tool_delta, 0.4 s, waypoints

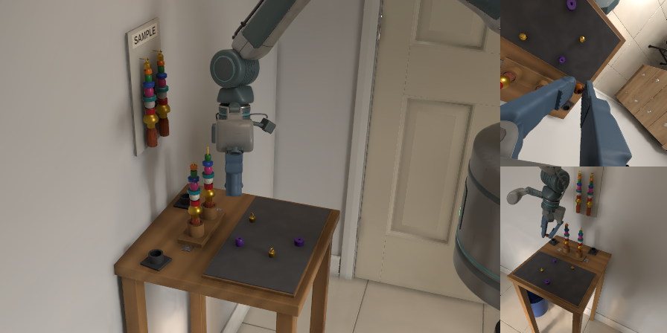R -27 638 1147, 0 97 -24, 2 -24 -97, 15. Base. Camera 1609, 0 45 89, 100 -1 0

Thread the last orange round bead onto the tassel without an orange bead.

R467428433500500500496 B500500500
